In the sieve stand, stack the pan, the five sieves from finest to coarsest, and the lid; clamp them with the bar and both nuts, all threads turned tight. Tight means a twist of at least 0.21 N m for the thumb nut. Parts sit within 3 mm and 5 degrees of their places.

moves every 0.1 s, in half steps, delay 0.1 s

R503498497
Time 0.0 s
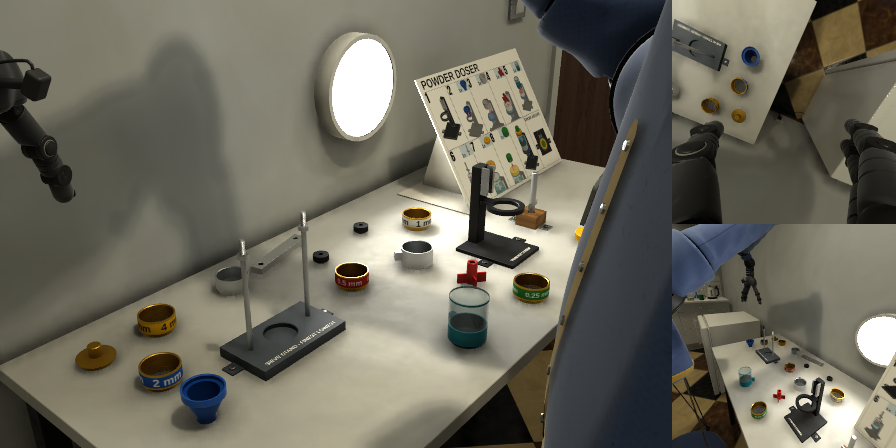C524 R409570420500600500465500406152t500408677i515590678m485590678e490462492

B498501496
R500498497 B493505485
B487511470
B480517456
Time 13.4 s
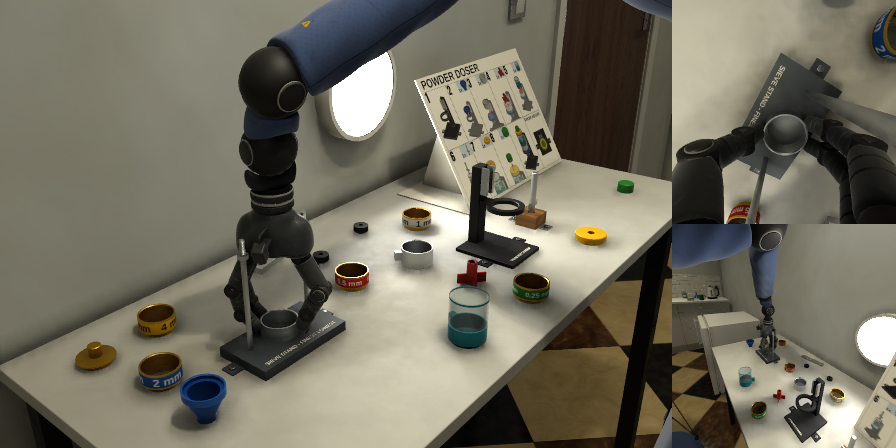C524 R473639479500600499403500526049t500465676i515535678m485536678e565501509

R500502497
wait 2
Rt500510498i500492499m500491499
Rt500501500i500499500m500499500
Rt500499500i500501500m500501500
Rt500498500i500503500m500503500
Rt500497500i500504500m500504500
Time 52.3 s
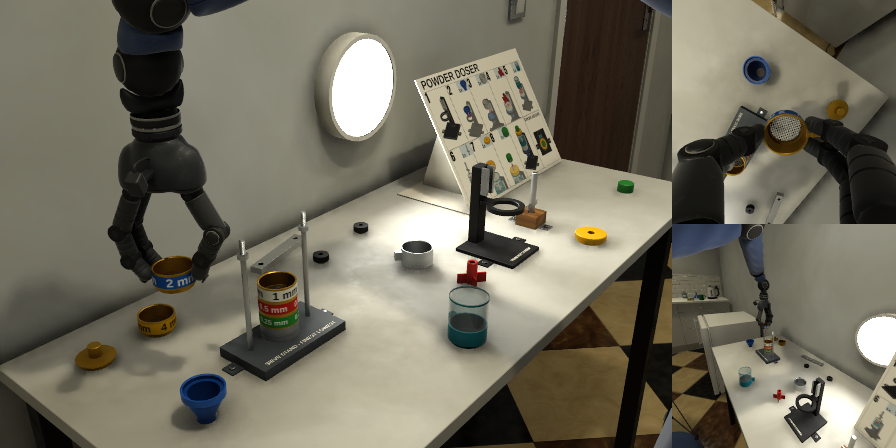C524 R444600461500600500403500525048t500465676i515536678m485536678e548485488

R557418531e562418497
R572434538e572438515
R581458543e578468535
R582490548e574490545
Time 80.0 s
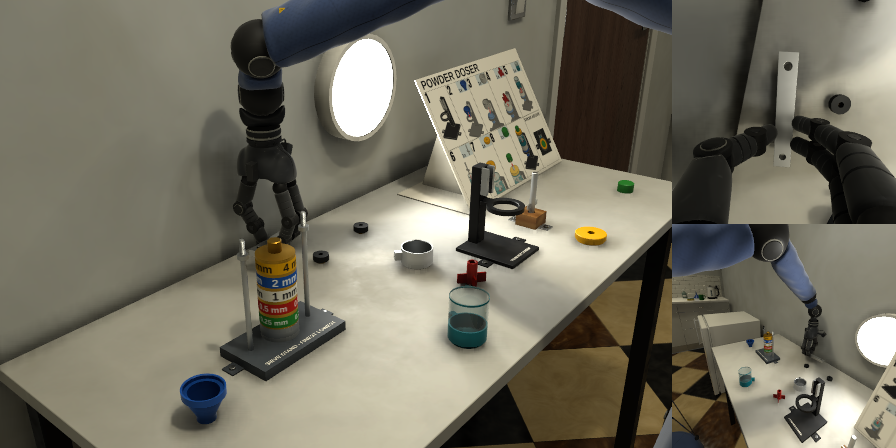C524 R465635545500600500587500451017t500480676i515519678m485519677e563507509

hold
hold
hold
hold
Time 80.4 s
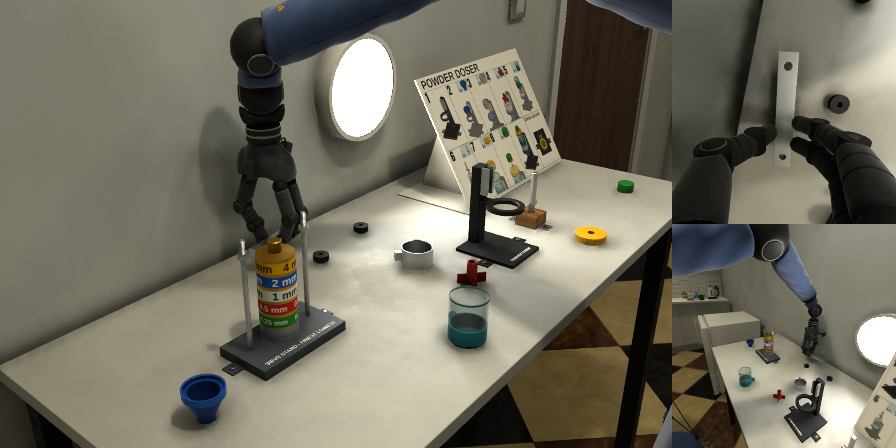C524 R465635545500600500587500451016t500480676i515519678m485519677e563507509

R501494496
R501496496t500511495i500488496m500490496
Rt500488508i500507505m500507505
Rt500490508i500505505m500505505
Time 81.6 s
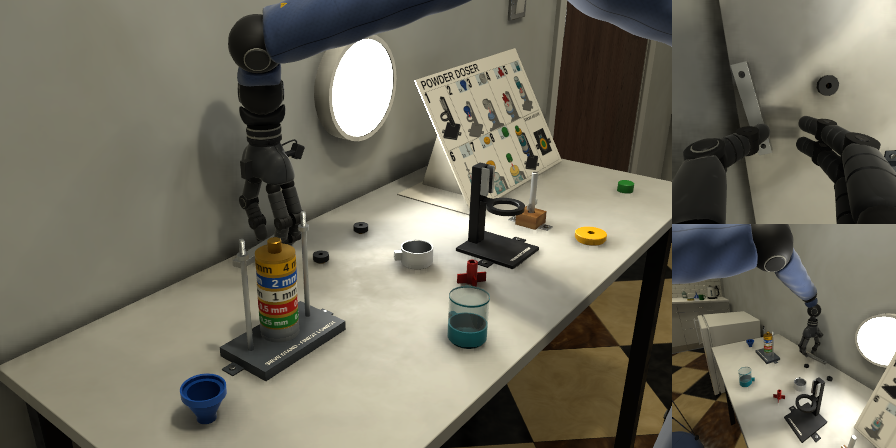C524 R464635544500600500556500417037t500469677i515529678m485529678e565515512

R464502476500572500500e460528483
R453500471500574500500
R452502469500566500500
R457502472501552499500
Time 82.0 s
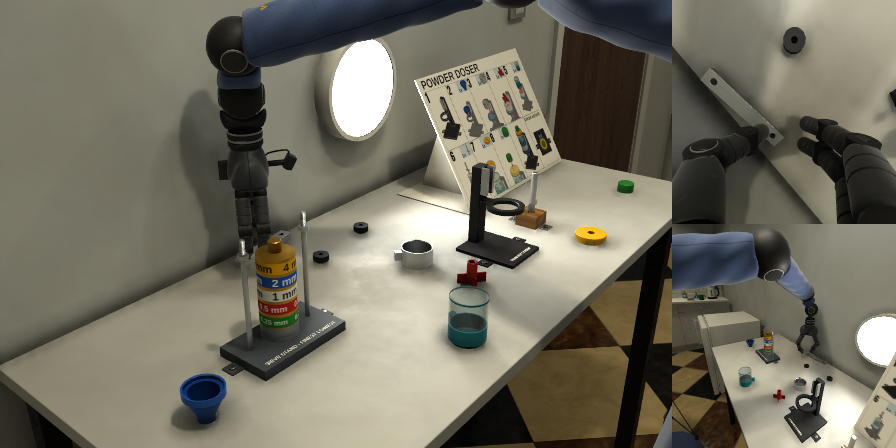C524 R455636539500600500506500400038t500469677i515530678m485529678e557520509

R470500476501534499500
R486498486
R496496493501502501500
hold
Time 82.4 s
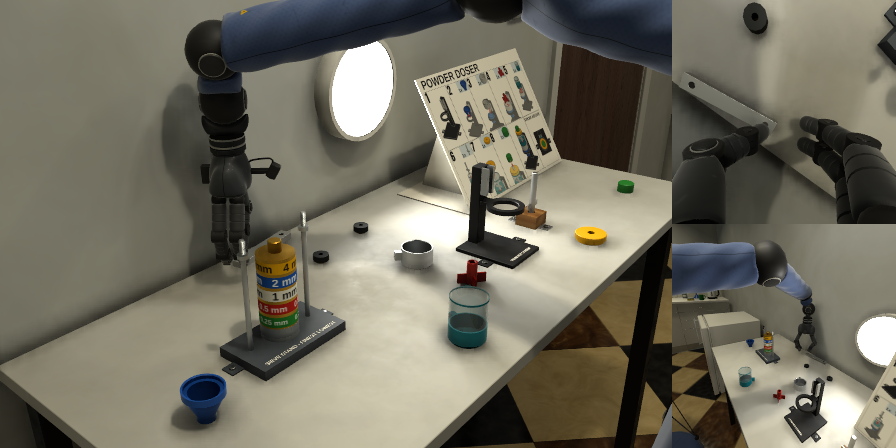C524 R451636536501600500491500400038t500469677i515530678m485529678e553523507

hold
R500498497500500500500
hold
R500498497
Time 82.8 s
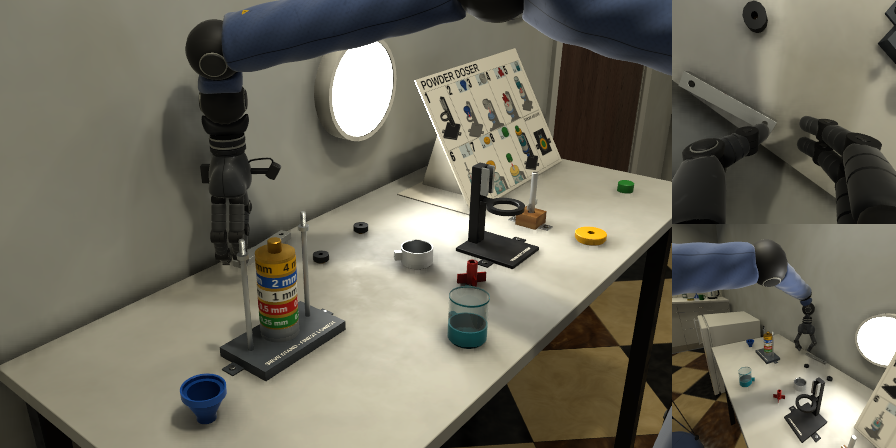C524 R451636536500600500491500400038t500469677i515530678m485529678e553523507

R500498497
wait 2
R500500497
R500510497
R501520499
R501520499
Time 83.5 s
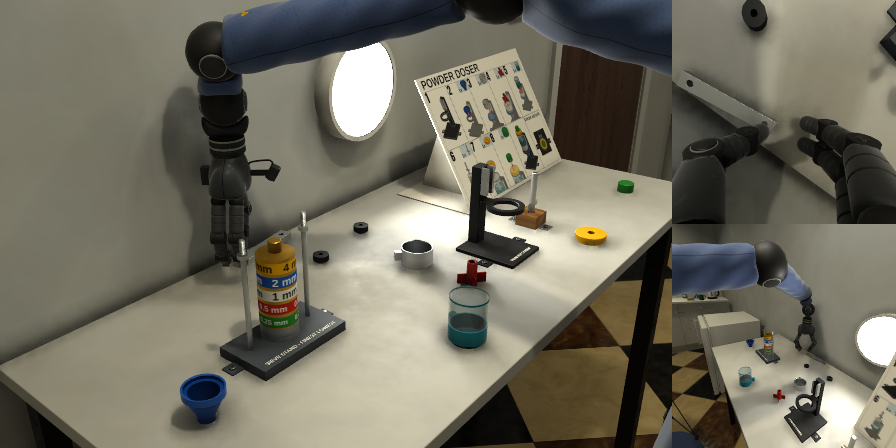C524 R451638536500600500491500400038t500469677i515530678m485529678e553524507

R500514497
R500508497
R500508494
R503508489
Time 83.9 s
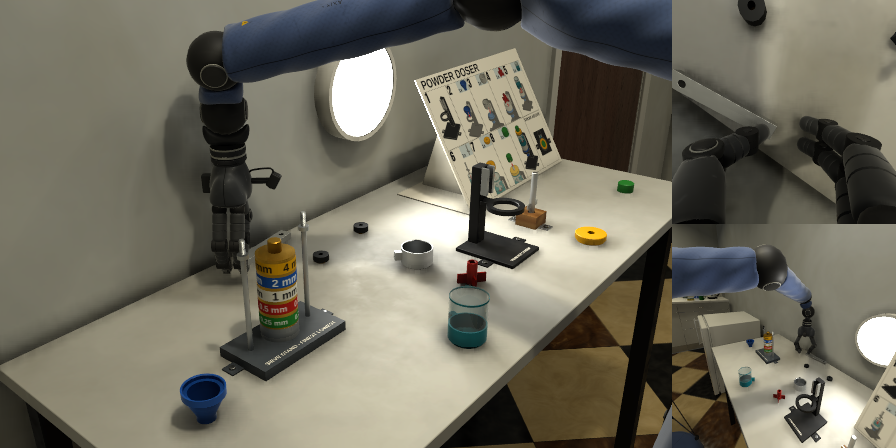C524 R451640536500600501491501400038t500469676i515530678m485529678e553526507

R504508482
R508508472
R511508463
R514506455t500503500
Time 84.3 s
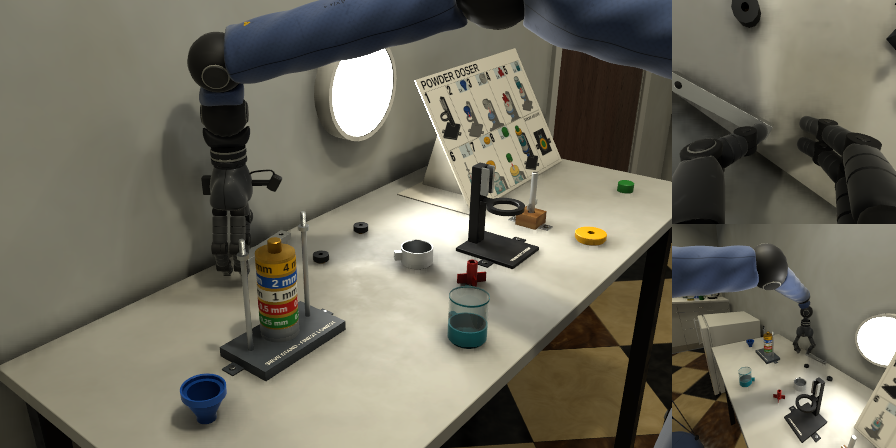C524 R452641533500600502491502400041t500466677i515530678m485529678e555525508

R515506450t500504500e511502508
R515506450
R512506453t500505500
R511506460t500505500
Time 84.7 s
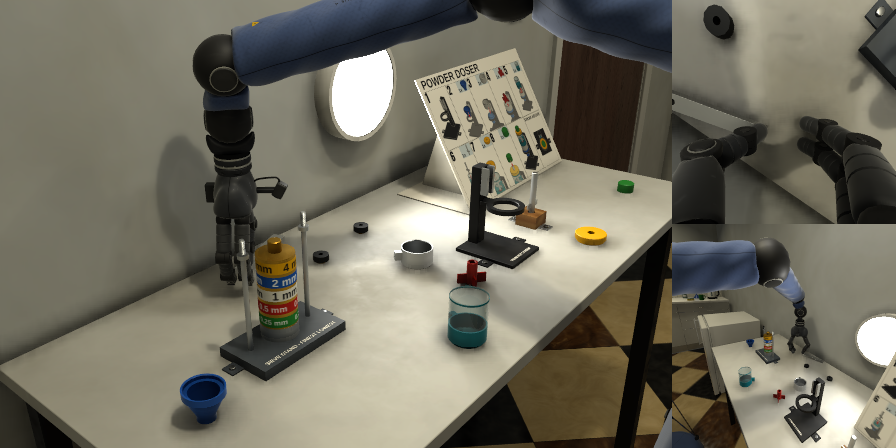C524 R455641524500600502491502400040t500467677i515530678m485529678e559523510

R508506469t500505500
R506506480t500505500
hold
hold
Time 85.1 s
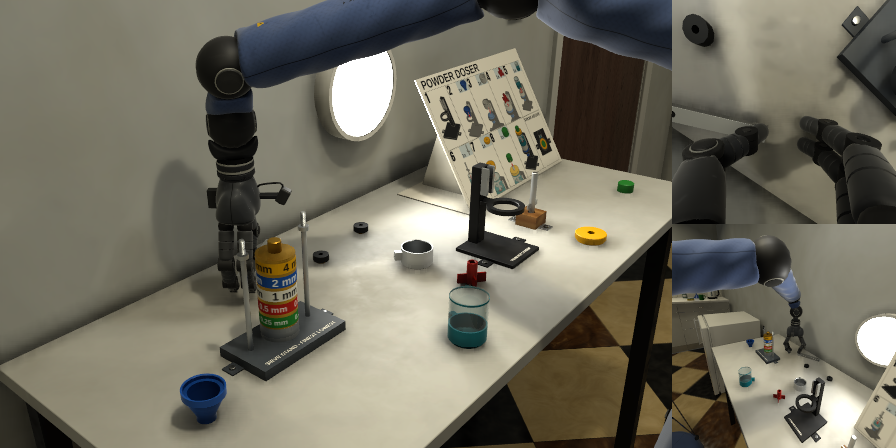C524 R456641519500600502491502400039t500468677i515530678m485529678e560522511

R501492496t500505499
R501478496496498499500
R500472503497486500500t500501500
R501476510499468501500t500497500
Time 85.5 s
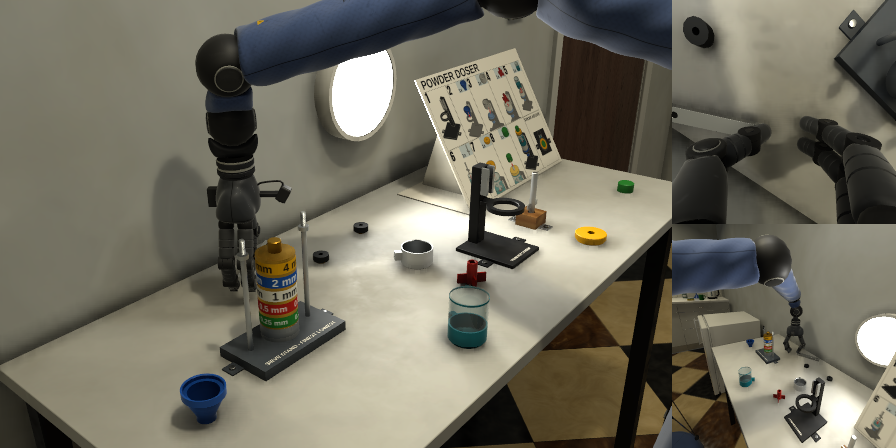C524 R456638519500600501493501400034t500473676i515530678m485529678e560520511

R502488521500446500500
R500494531500428500500e486478486
R500496534499418499500
R502496535500412500500
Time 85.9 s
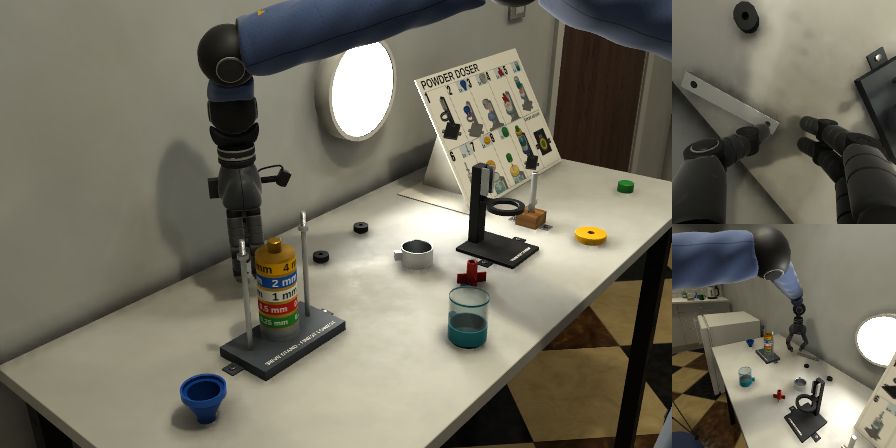C524 R456636525500600500536500407037t500470677i515530678m485529678e559515509

R502496535500412500500
R503498534500416500500
R503500531501424501500e489504494
R502500524501438501500e497518503
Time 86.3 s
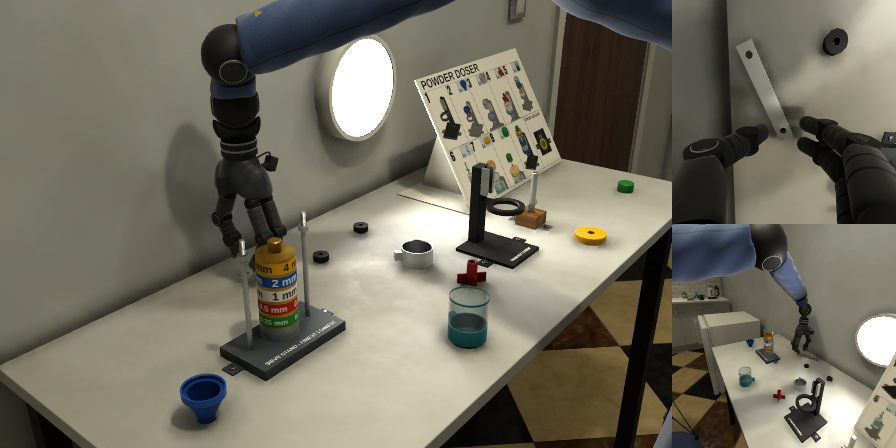C524 R456636533500600500585500447038t500469676i515530678m485529678e557512507

R502500516500458500500e496528504
R500498508500476500500e494526503
hold
hold
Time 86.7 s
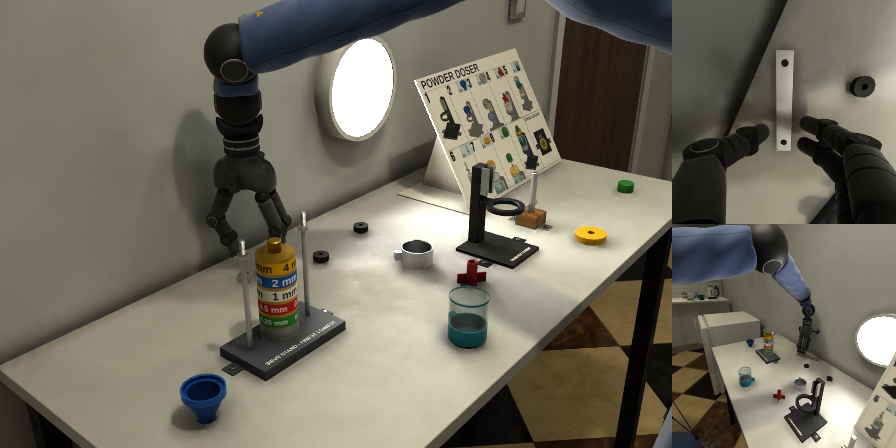C524 R457637536500600500596500472038t500469676i515530678m485529678e558515508

hold
hold
R501506504500496500500
R503516508500494500500
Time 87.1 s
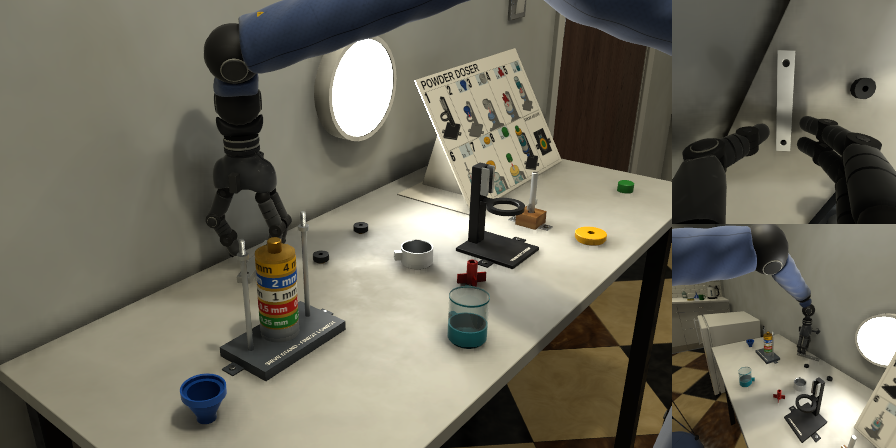C524 R457637537500600500596500473038t500469676i515530678m485529678e557515508

R503524506
R500526500t500504500i500495500m500496500
R500520497t500505500i500494500m500495500
R501512496m500495500
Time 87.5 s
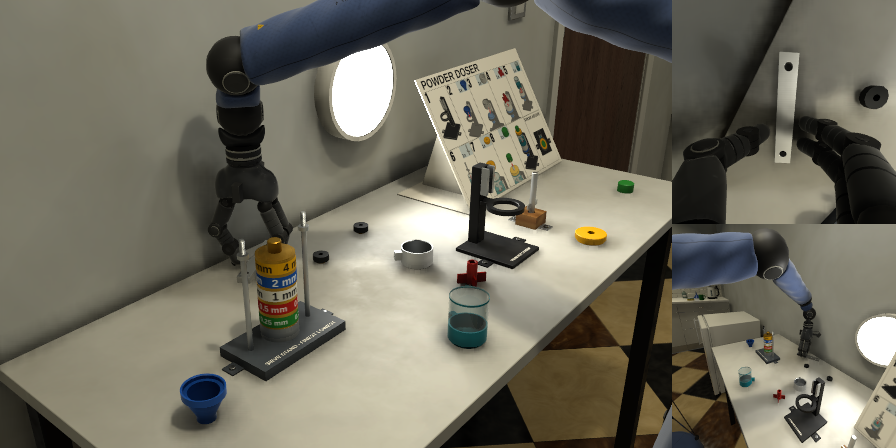C524 R457643538500600500597500474032t500472676i515526678m485527678e557518508

R501504496t500505500i500494500m500495500
Rt500505500i500494500m500495500
Rt500505500m500495500
Rt500505500i500494500m500495500
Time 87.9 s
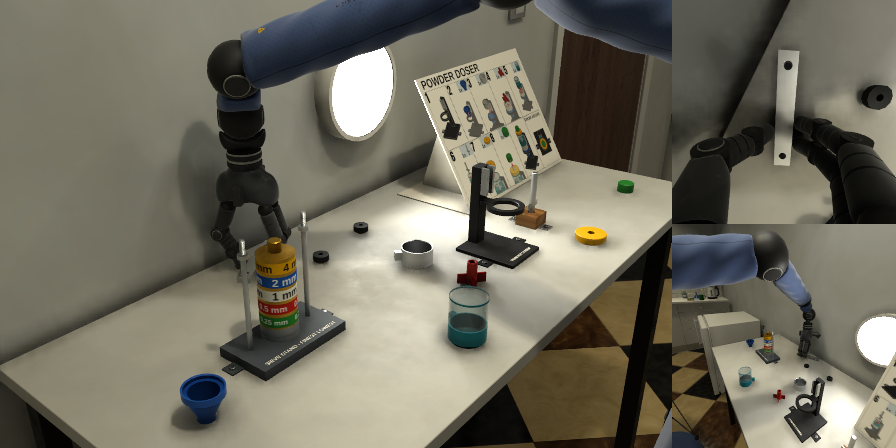C524 R457643538500600500597500474022t500477677i515521678m485521678e557519508

Rt500501500i500499500m500499500
Rt500511496i500491497m500492497
Rt500521490i500483493m500484493
Rt500528486i500478490m500478490
Rm500479491
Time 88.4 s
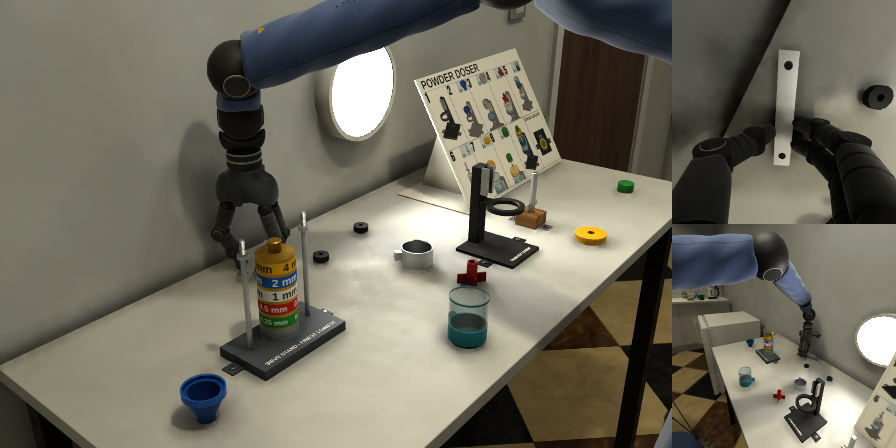C524 R457643538500600500597500474018t500479676i515520678m485520678e557519508

R500496497i500478491
R501492496
R506488491
R514488486
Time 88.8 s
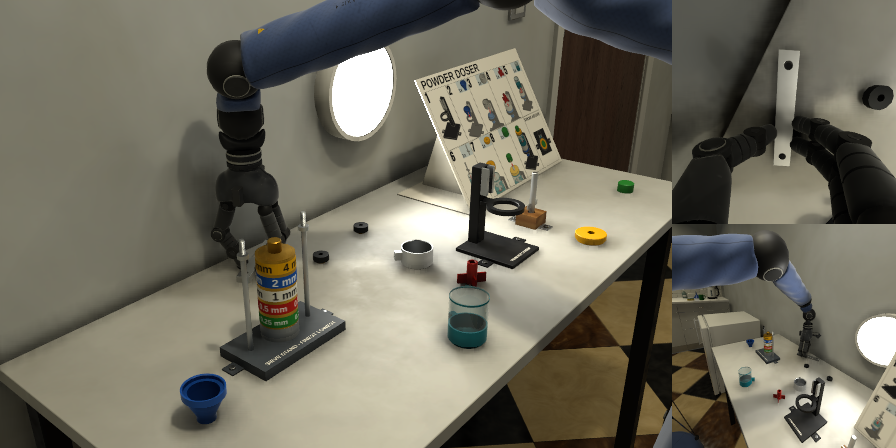C524 R457643538500600500597500474017t500479676i515519678m485519677e558518509

R524490476
R529490467
R534484466
R532478467
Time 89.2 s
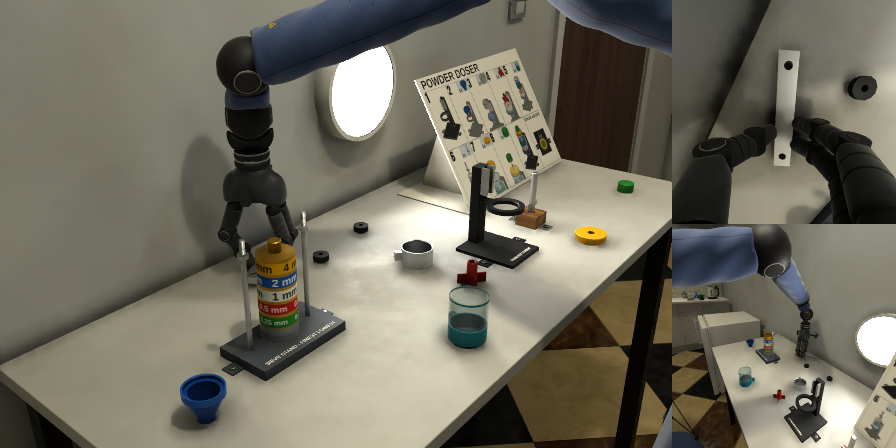C524 R462642533500600500597500474017t500479676i515519678m485519677e565515512

R527472473
R520470477
R511474489
R504482496
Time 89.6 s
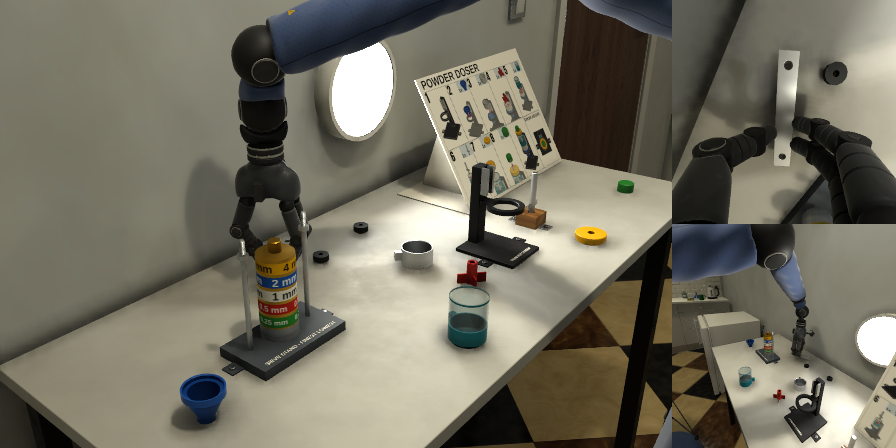C524 R468636528500600500597501474017t500479676i515519678m485519677e570510514

R500490497
hold
hold
R501480490501502499500
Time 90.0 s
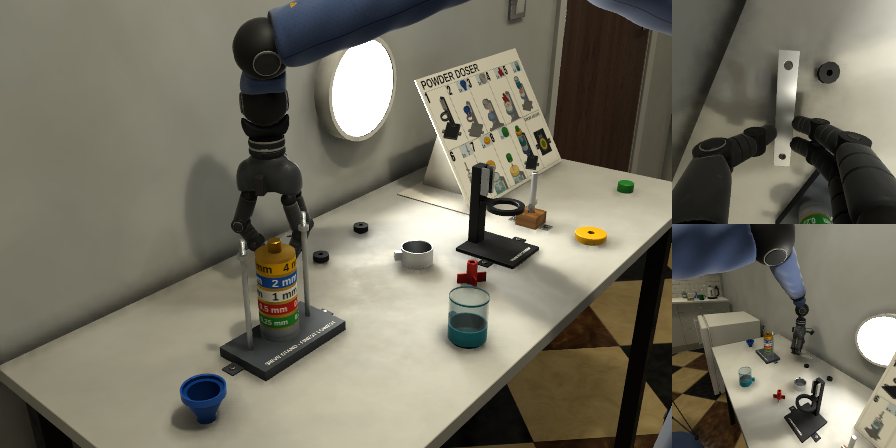C524 R468635528500600500597500474017t500479676i515519678m485519677e570510514

R501458479503504500500e501474493
R504430462503506500500
R505410449501510499500
R505400443501512499500
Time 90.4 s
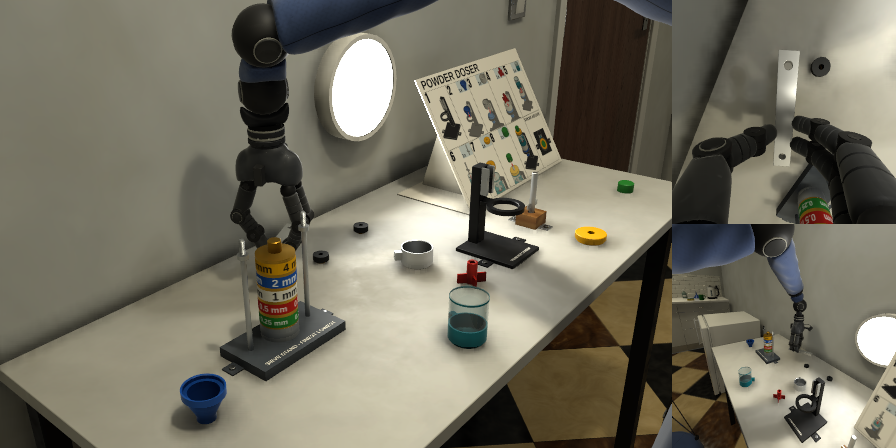C524 R469625522500600501596500471017t500479676i515519678m485519677e573501513

R505398441501514499500
R505400441501514499500e508442480
R507404436501514499500e503422466
R505414424500518497500e501428465
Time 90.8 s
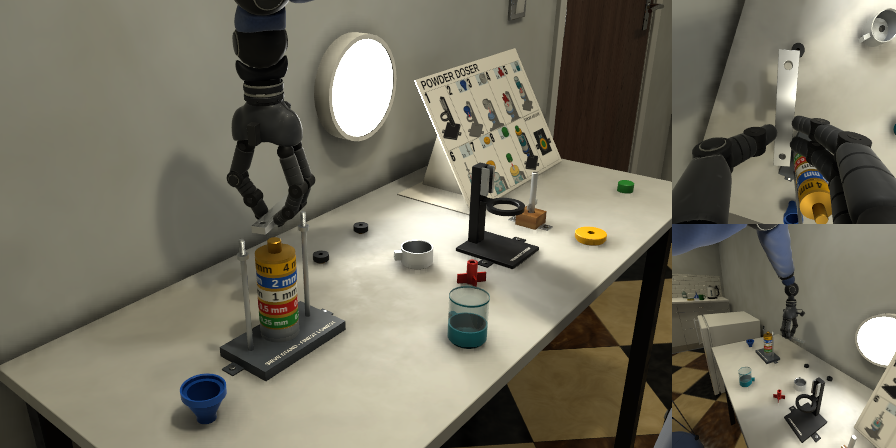C524 R470604510500600503592501461017t500479676i515519677m485519677e576486508

R508426409499520499500e498434462
R509450400499522499500e497446466
R512468391499524499500e493466476
R512484388499526499500
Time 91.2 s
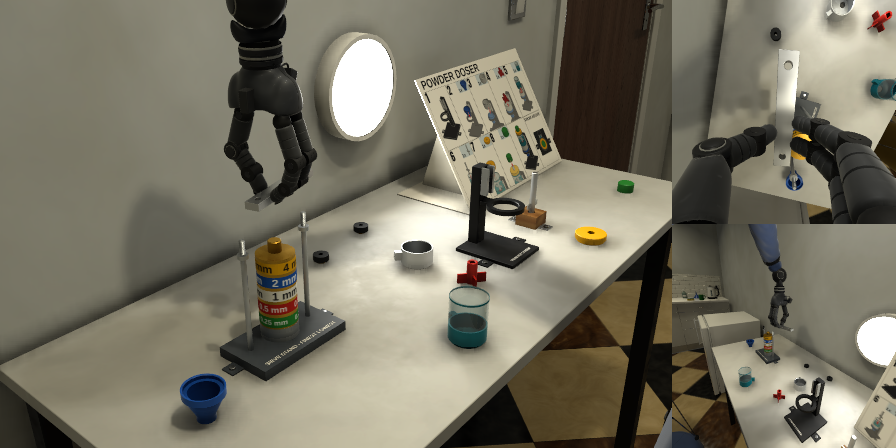C524 R472591490501600503585501447017t500479676i515519677m485519677e576474501

R509492394500524500500
R508502418500518500500
R505510443499512499500
R501508473
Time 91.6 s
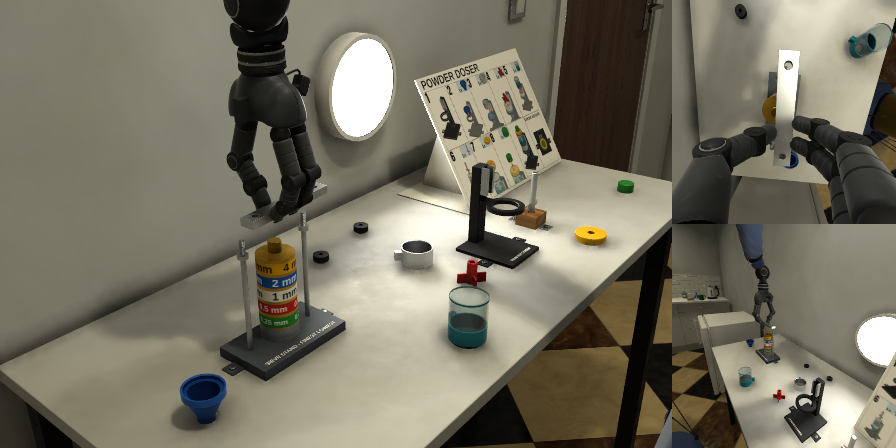C524 R475590471501600503576501435017t500479676i515519677m485519677e574474500

hold
hold
hold
hold
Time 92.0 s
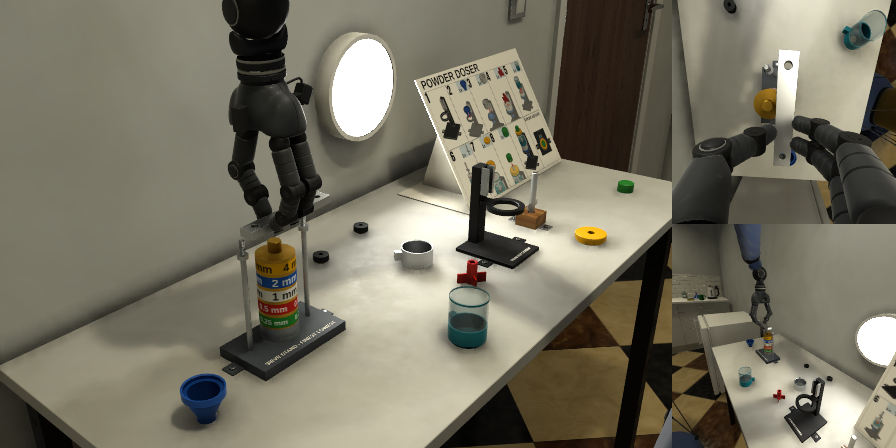C524 R475591469502600502575500434017t500479676i515519677m485519677e573475500

hold
hold
R489500509500502500500
R479502519
R475506520
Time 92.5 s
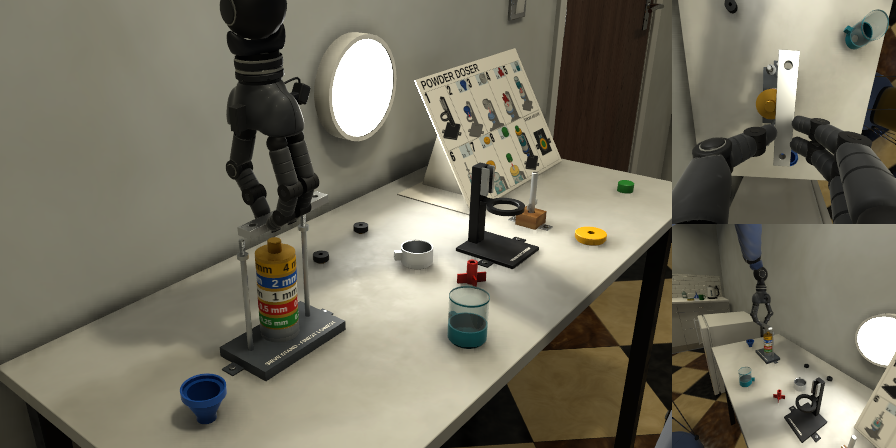C524 R473592472502600502574500433017t500479676i515519677m485519677e572476500

R479510516e483508494
R487510507
R494508503
R499508499
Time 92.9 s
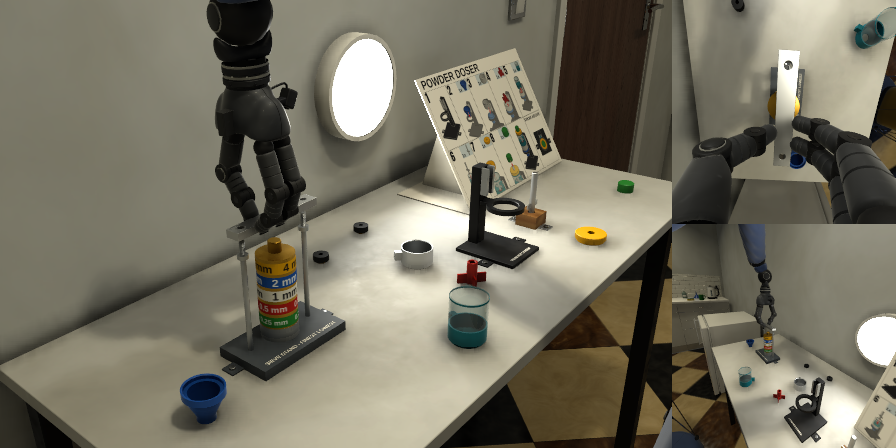C524 R469594474502600502574500433017t500479676i515519677m485519677e569477499

R500510497
R500510497
R500508497
hold
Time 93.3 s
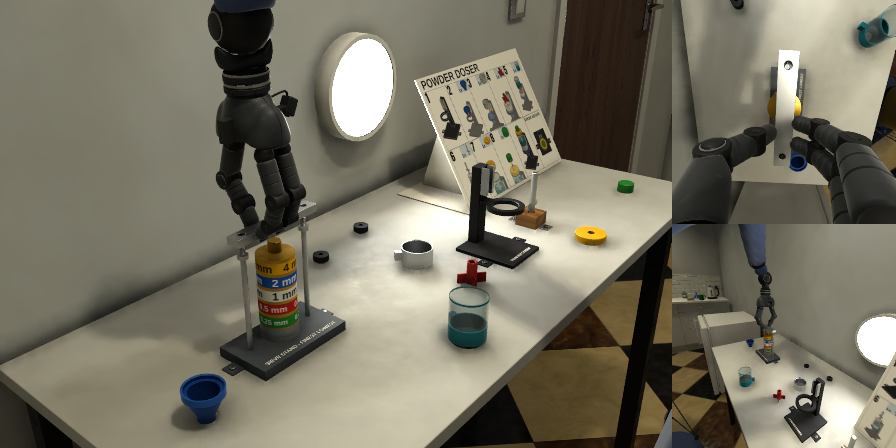C524 R469597474502600502574500433017t500479676i515519677m485519677e569479500

hold
hold
R500504497
R500512497
R500514497
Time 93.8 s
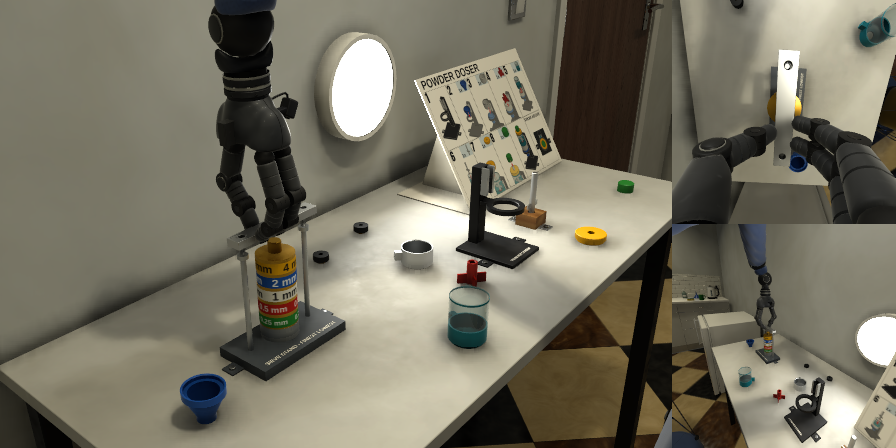C524 R469598474502600502574500433017t500479676i515519677m485519677e569480500

R499512496
R499508496
R500504497
hold
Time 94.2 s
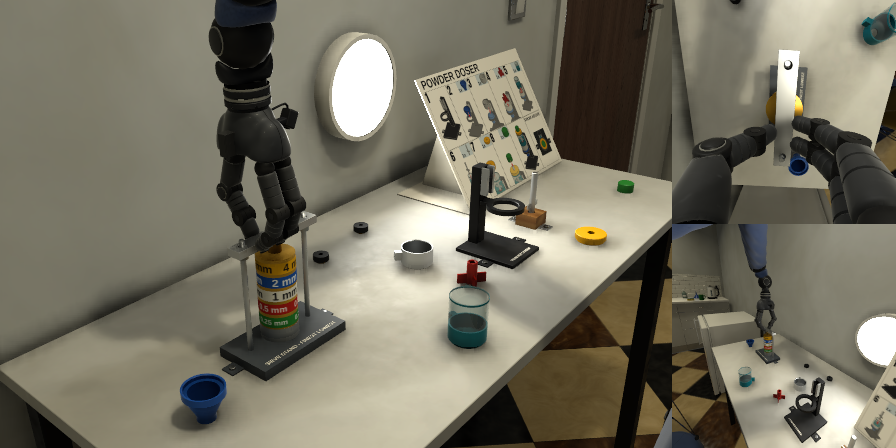C524 R469601474502600502574500433017t500479676i515519678m485519677e568481501

hold
R500500497t500520492i500484494m500484494
Rt500507497i500494498m500494498
Rt500499500i500501500m500501500
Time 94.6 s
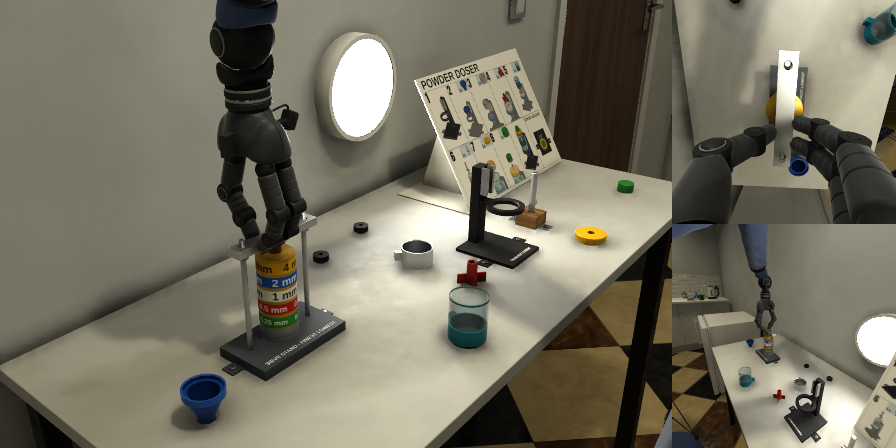C524 R469601474501600502574500433018t500479676i515519678m485519677e568481501

Rt500498500i500502500m500502500
Rt500497500i500503500m500503500
Rt500497500i500503500m500503500
Rt500497500i500503500m500503500
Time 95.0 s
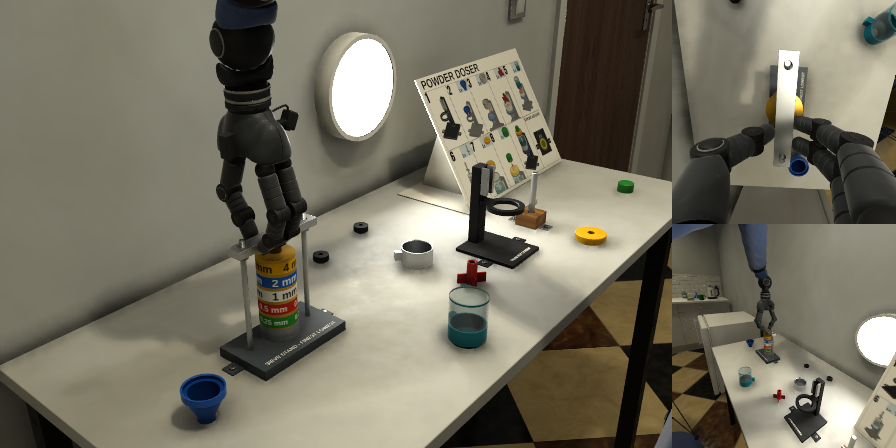C524 R469602474502600502574500433024t500476676i515522678m485522678e568482501

Ri500503500m500503500
R500494497t500496500i500505500m500505500
R501480499500498500500
R501462504500494500500
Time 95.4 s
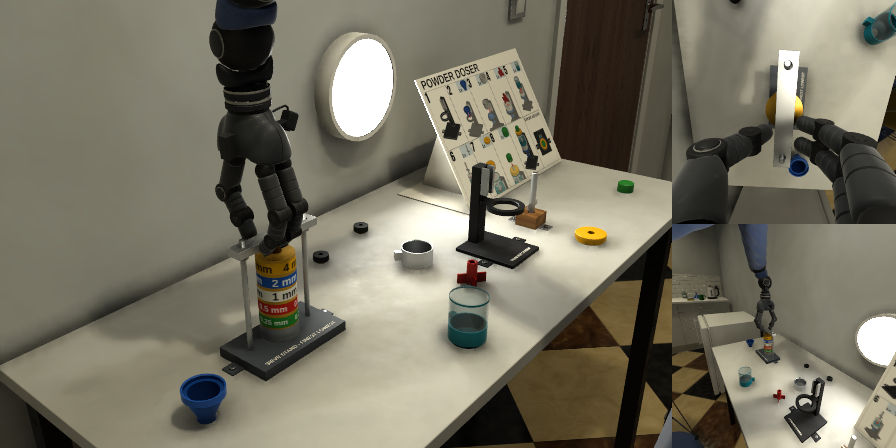C524 R469601474502600502574500433032t500472676i515527678m485527678e568481501

R507442524500478500500t500498500
R513434547499460501500t500499500i500499500e537456494
R520448571499440501500i500499500
R526476585500428500500
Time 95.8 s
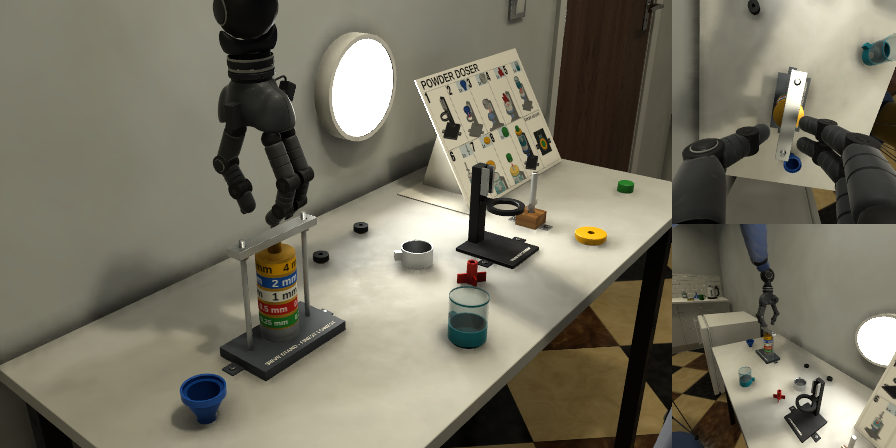C524 R471589482500600502587500451036t500470676i515528678m485528678e576472500

R527508595500422500500
R525534592500422500500
R523552585500428500500e513514515
R522562580500432500500e510534527
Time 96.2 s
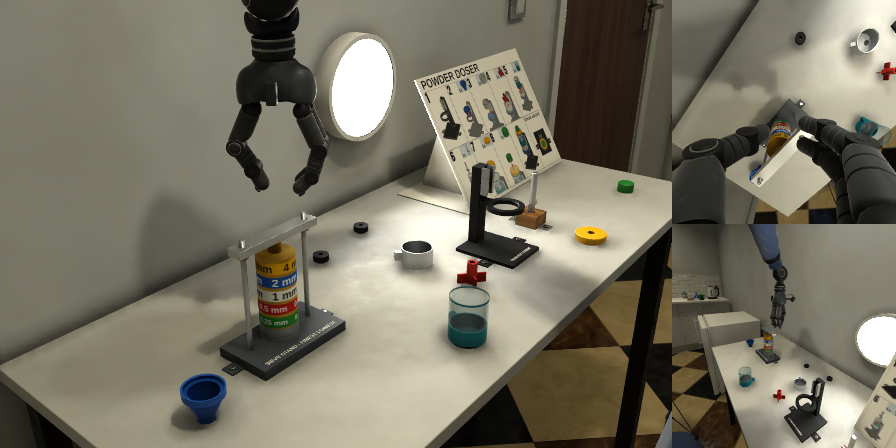C524 R477593502500600501600500506036t500470676i515528678m485528678e582472503

R523564576500434500500e513558541
R525568578500434500500i500501500e514574548
R523568576501434501500e514576545
R522568575501434501500e513576541
